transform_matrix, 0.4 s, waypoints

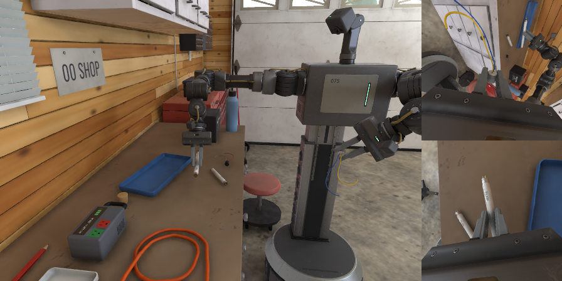R 446 -614 77, 49 7 -87, 13 -99 0, 15. L 575 -156 197, -39 -66 -64, -33 -55 77, 18. Camera 1323 -445 492, -93 -12 -34, -13 99 0
right matrix: 0.861 0.129 0.492 0.446 0.111 -0.992 0.065 -0.614 0.496 -0.002 -0.868 0.077; gripper: 0.015
left matrix: 0.859 -0.328 -0.392 0.575 -0.511 -0.552 -0.659 -0.156 0.000 0.766 -0.642 0.197; gripper: 0.018

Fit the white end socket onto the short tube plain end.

right matrix: 0.859 0.133 0.494 0.447 0.117 -0.991 0.064 -0.616 0.498 0.003 -0.867 0.021; gripper: 0.009
left matrix: 0.866 -0.324 -0.381 0.575 -0.501 -0.555 -0.664 -0.155 0.004 0.766 -0.643 0.198; gripper: 0.000
